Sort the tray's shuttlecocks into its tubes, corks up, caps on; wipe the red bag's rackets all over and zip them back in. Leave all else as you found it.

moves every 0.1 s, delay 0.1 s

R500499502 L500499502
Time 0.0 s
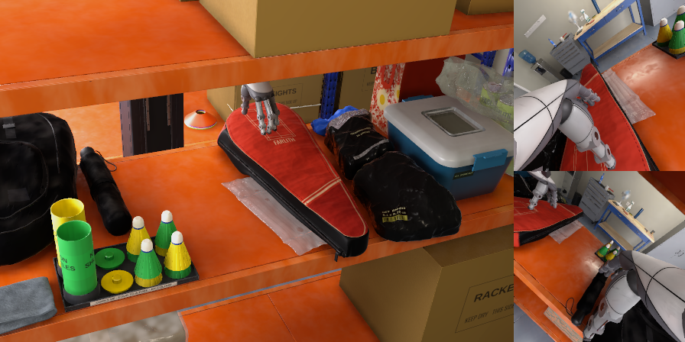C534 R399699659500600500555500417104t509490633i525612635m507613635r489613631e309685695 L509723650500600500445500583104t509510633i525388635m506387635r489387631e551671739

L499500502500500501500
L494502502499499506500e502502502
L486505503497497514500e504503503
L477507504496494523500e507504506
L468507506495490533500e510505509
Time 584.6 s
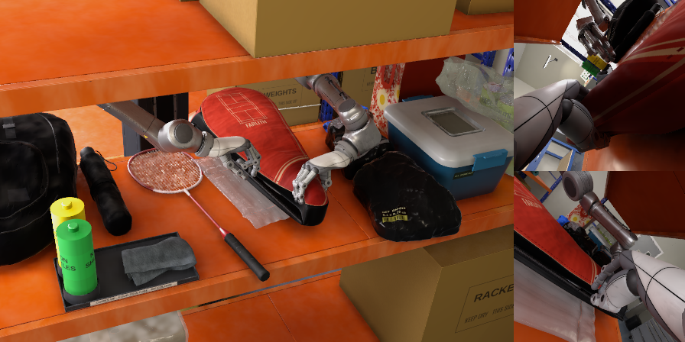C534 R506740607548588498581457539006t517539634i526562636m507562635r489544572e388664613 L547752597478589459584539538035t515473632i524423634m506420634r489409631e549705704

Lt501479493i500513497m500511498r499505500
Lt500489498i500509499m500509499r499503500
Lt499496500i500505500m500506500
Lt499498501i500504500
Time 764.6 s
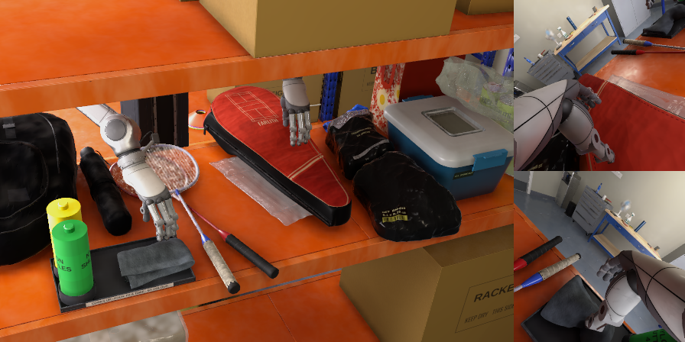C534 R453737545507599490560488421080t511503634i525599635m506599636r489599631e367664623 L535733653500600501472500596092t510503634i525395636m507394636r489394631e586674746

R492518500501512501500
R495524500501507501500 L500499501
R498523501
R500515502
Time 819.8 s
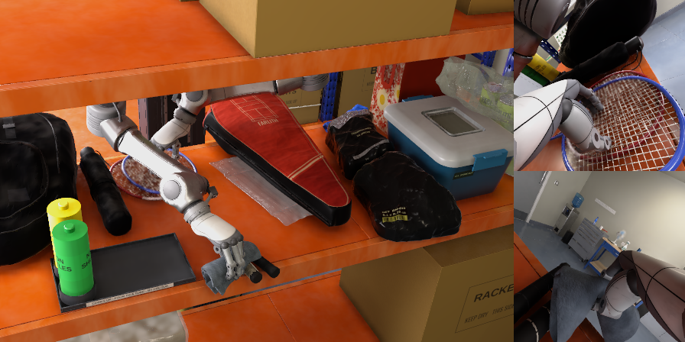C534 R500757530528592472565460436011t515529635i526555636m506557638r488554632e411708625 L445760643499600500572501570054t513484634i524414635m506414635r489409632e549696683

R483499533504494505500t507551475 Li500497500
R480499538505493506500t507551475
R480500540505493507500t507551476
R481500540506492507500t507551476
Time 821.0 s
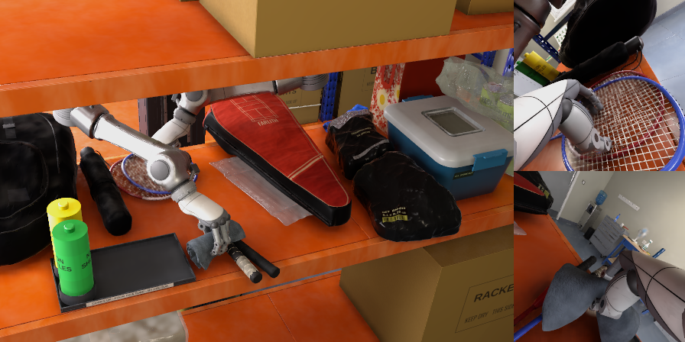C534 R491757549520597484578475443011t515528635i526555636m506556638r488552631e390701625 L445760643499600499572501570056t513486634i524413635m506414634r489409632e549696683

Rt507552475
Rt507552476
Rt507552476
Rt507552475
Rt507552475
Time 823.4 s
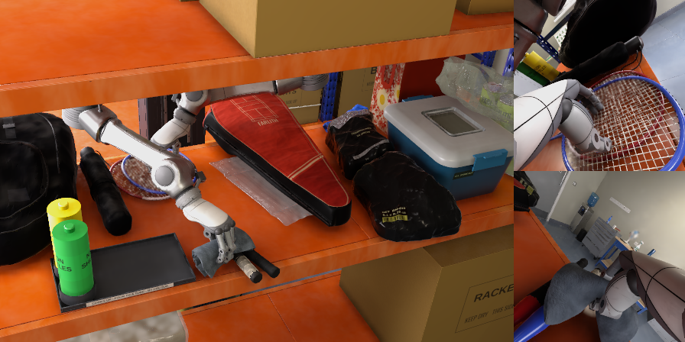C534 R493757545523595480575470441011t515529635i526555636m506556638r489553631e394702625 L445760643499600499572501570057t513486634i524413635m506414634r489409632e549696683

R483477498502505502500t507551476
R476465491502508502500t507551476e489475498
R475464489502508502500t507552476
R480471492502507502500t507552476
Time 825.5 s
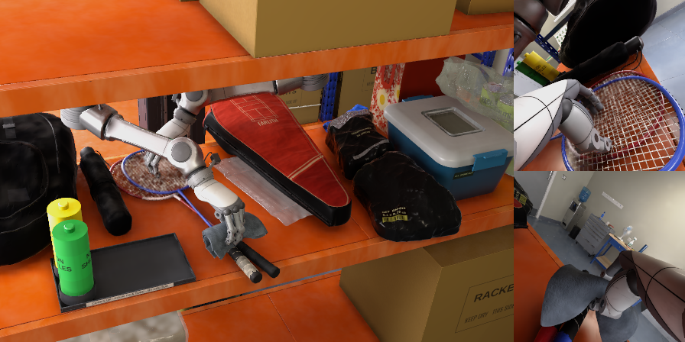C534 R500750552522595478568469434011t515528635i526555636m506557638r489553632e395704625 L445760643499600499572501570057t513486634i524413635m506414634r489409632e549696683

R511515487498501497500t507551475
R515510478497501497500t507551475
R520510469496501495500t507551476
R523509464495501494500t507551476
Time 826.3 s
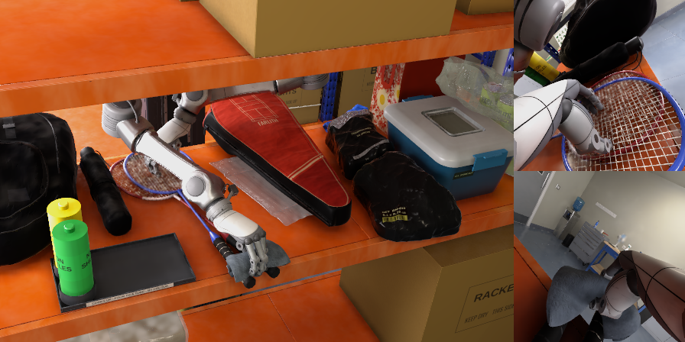C534 R514757533531590470565457437011t515530634i527556636m506557638r489553632e422709627 L445760643499600500572501570059t512488634i524413635m506414635r489409632e549695683

R488499513501502501500t507550476e476507496
R479500526503501503500t507550476
R475499532504501503500t507550476
R477500531504501503500t507550476
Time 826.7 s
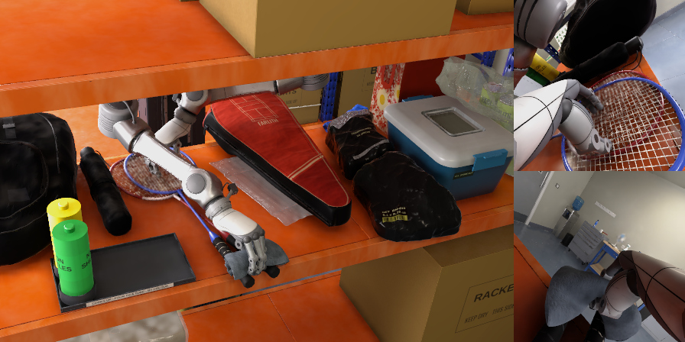C534 R512757536529591471565459436011t515530634i527556636m506557639r489554632e415710626 L445760643499600499572501570058t512488634i524413635m506414635r489409632e549696683

R481501527504500503500t507550476
R492502512502500501500t507550476
R504501493500501499500t507550476
R514502477498501497500t507550475
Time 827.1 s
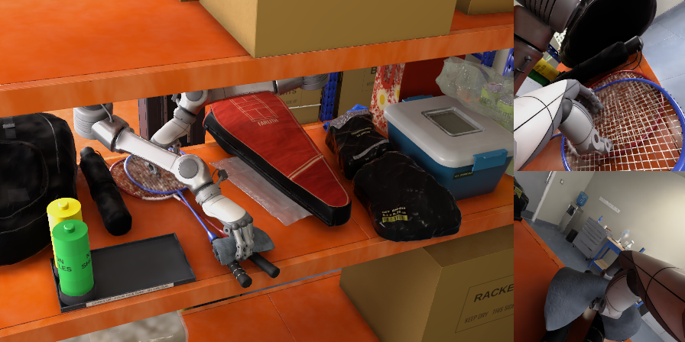C534 R505757547526593474566463435011t515530634i527556636m506557638r489553632e402711626 L445760643500600500572500570058t512488634i524413635m506414635r489409632e549696683

R520501469496500495500t507550476
R521502468496500495500t507550476
R519501470496501495500t507550476
R510499482t507550476
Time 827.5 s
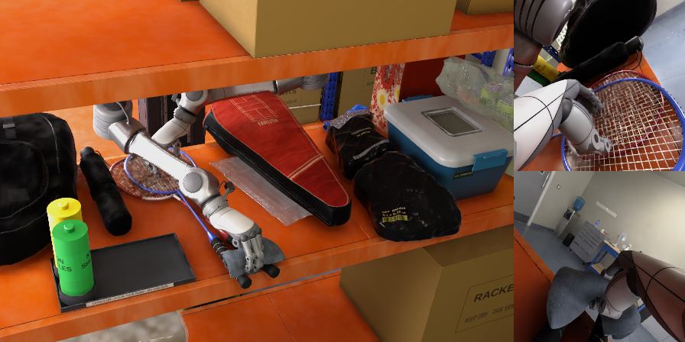C534 R512757535530591471565458437011t515530634i527556636m506557639r489553632e417710626 L445760643500600500572501570058t512488634i524413635m506414635r489409632e549696683

R499497499499501499500t507550476
R487498516501501502500t507550476 Lt500499500
R479498528503501503500t507550476
R476498533504501503500t507550476e455502494
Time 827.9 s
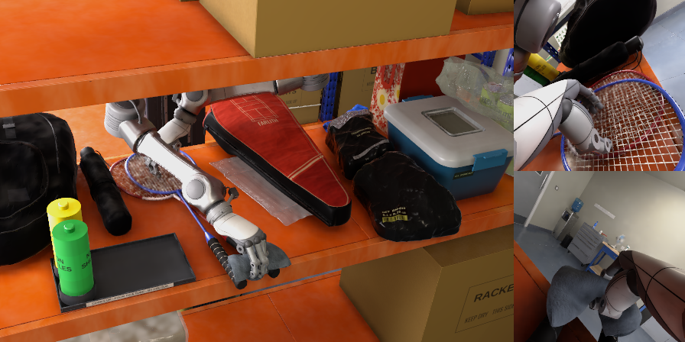C534 R513757533530590470565457437011t515530634i527556636m506557639r489553632e420710627 L445760643499600499572501570058t512488634i524412635m506414634r489409632e549696683

R477499533504501503500t507550476
R484500524503500503500t507550476
R494501510t507550476
R506500493500500499500t507550475
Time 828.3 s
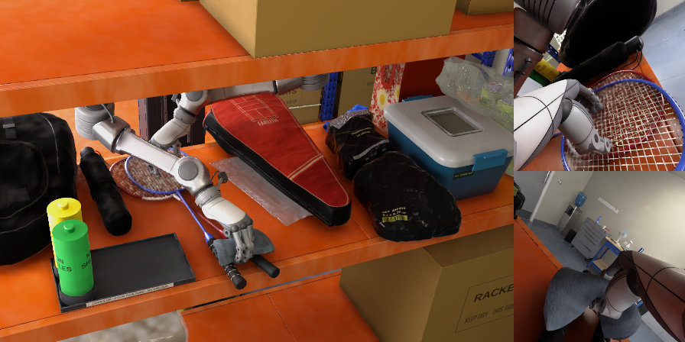C534 R504757546526593473566463435011t515529635i527556636m506557638r489553632e402711626 L445760643500600499571501570058t512488634i524412635m506414634r489409632e549696683

R516500478498500497500t507550475
R521500469496501495500t507550475
R523501467496501495500t507550476
R517500474496501496500t507550476
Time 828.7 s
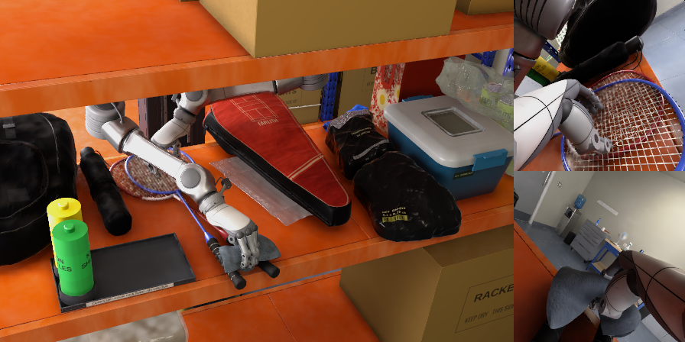C534 R509757538529591471565459436011t515530634i527556636m506557638r489553632e412710626 L445760643500600499571501570058t512488634i524412635m506414634r489409632e549696683

R510497485497501497500t507550476
R498499501499501499500t507550476
R487499518501501502500t507550476
R480499527503501503500t507550476
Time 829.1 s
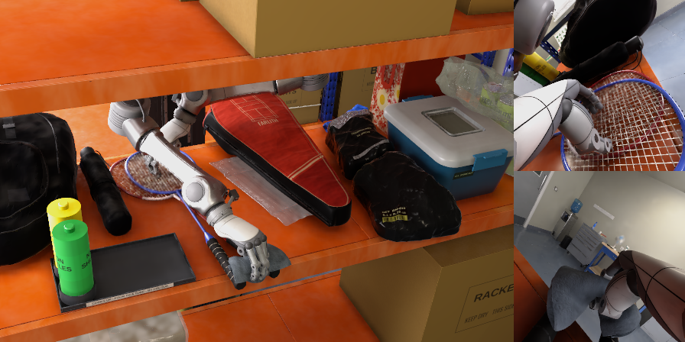C534 R514757531532590469564456437011t515530634i527556636m506557639r489553632e424709627 L445760643499600499572501570058t512488634i524412635m506414634r489409632e548696683

R479498529503501503500t507550476
R481494524503500503500t507550476
R483487517504500503500t507550476e477481494
R480476514505500504500t507550476
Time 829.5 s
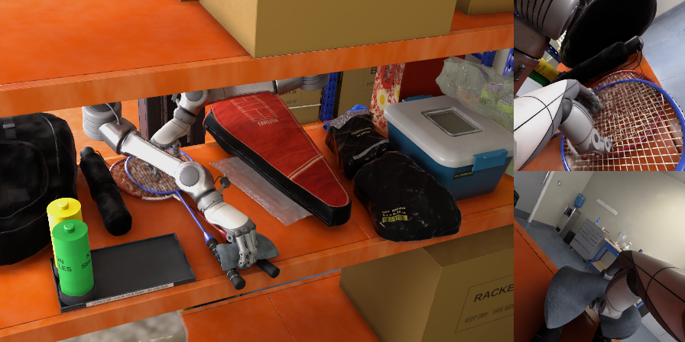C534 R506756541527592472566461435011t515530634i527556636m506557638r489553632e406711626 L445760643500600499572501570058t512488634i524412635m506414634r489409632e549696683

R474465515507499506500t507550475
R473464515507499507500t507550475
R478470513506499506500t507551476
R487482509505500504500t507551476
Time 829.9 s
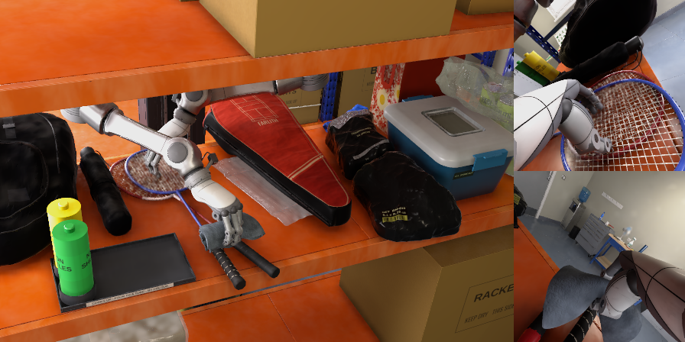C534 R496745547521596479569471434011t515529635i526556636m506557638r489553631e395696624 L445760643499600499571501570058t512488634i524412635m506414634r489409632e549696683

Rt507551476
R499498502501500502500t507551476
Rt507551476
Rt507551476
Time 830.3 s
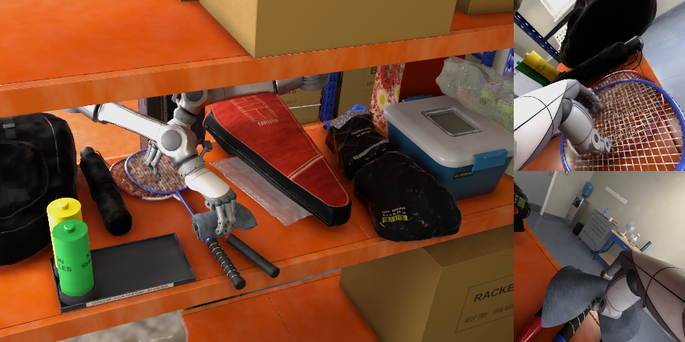C534 R493740550518597483570476433011t515529635i526555636m506556638r489552631e392690624 L445760643499600499571501570058t512488634i524412635m506414634r489409632e549696683

Rt507551476
Rt507551476
R501499501t507551476
R501491501t507551476 L501495501t499504500i501494500m500492500r500496499
R500479501t507551476 L501481501t497520499i501478498m500480499r500480497
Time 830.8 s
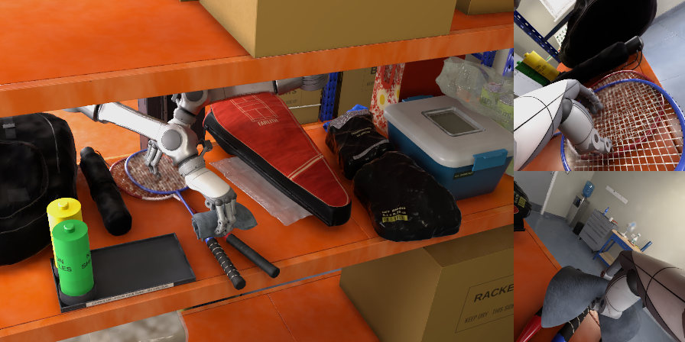C534 R493740550517597483570476433011t515528635i526555636m506556638r489552631e392690624 L445760643500600500571501570058t512488634i524412635m506414635r489409632e549696683

R495466501500501500500t507551476 L504463500t495534493i500466492m500469494r500471494
R488457503500503500500t507551476e491475502 L510451500t496529493i500468490m500470492r500470491
R475459503501507501500t507551476e484476503 L523452497t497520492
R463468502501511501500t507551476e475483505 L537462493i500492496m500488495r500490495
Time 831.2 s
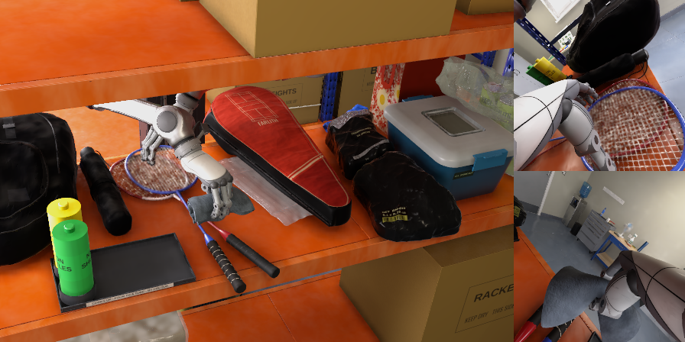C534 R489726549517597483568476431011t515528635i526555636m506556638r489552631e389683624 L448745642500600500571500570104t508520628i525376627m506379629r489377624e551685684

R455477500501514501500t507551476e468486508 L548471488
R452481500501515501500t507551476 L551477487
R451480500501515501500t507551476 L552478486500501500500
R451479501501515500500t507551476 L551479486499503500500
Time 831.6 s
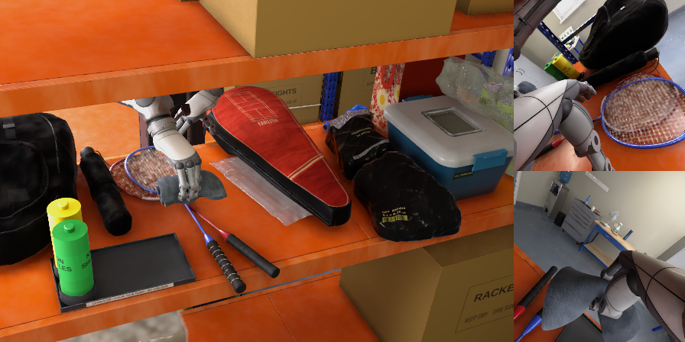C534 R470716550513597481554477419011t515528635i526555636m506557638r489553632e376676628 L468733636500600500572500570104t507525626i525372625m506371625r489371621e564673692

R450479501500515501500t507551476 L551482481497506500500e521484522
R451479501500515501500t507551476 L549485477495510499500e516491517
R452480500501515501500t507551476 L545489473494513499500e510500510
R453480499501515501500t507551476 L539493471493516499500
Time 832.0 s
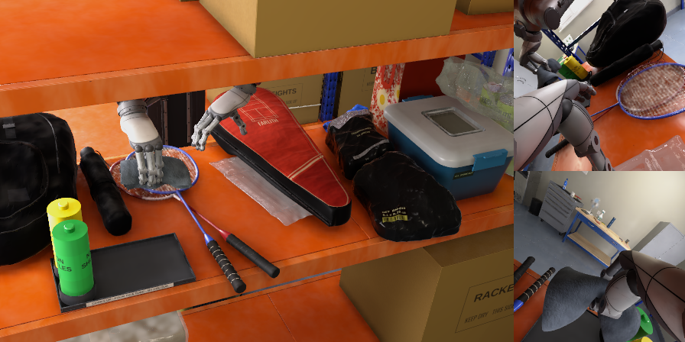C534 R449708551509597478537477410011t515528635i526555636m506557638r489553632e362671634 L488726626499600495579504561104t507525626i525372625m506371625r489371621e574666701

R460483500501513501500t507551476 L535495471492517499500
R470487501501510500500t507551476 L533496472492518499500
R483492501500506500500t507551476 L530496475493516499500
R493496501t507551476 L525497480494513500500
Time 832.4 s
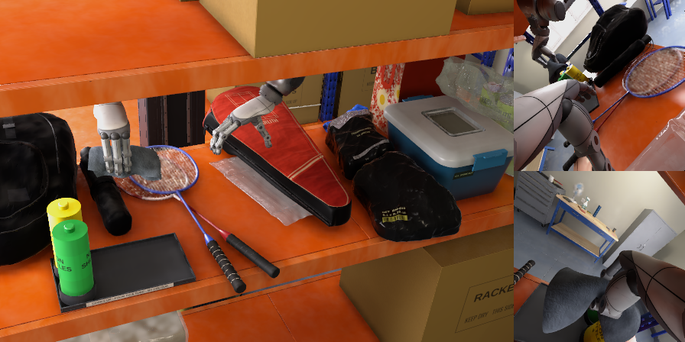C534 R433702551505598479523478405011t515528635i526555636m506557638r489553632e354667640 L502724612497599485592509539104t507525626i525372625m506371625r489371621e575672702

R499498501500502501500t507551476 L515498488496508500500
Rt507551476 L506499496
R500499502500502500500t507551476 L501499500499501499500
Rt507551476 L500499502
